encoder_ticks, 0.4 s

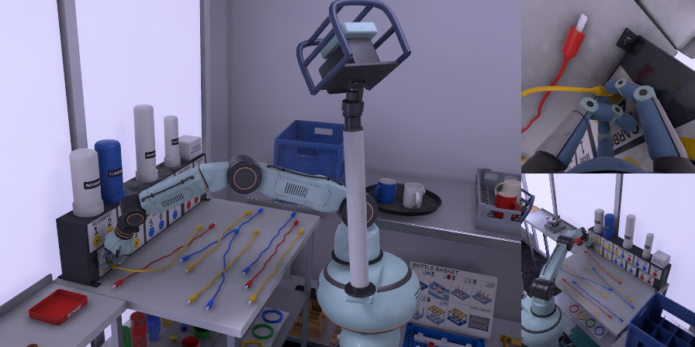R joints -29 60 48 -30 47 46, 699 306 43, 47 -10 -88, 88 1 47, 19, tips 0 29 102, 12 -3 143, -12 -3 143. Torso joints 286. Base. Camera -283 1545 889, 33 -88 -33, -93 -36 2
1719,2728,2594,1707,2581,2569,19,0,29,102,12,-3,143,-12,-3,143,286,0,0,2048

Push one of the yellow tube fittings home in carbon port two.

1734,2709,2634,1748,2523,2559,4,0,29,102,-8,-2,133,8,-2,134,286,0,0,2048
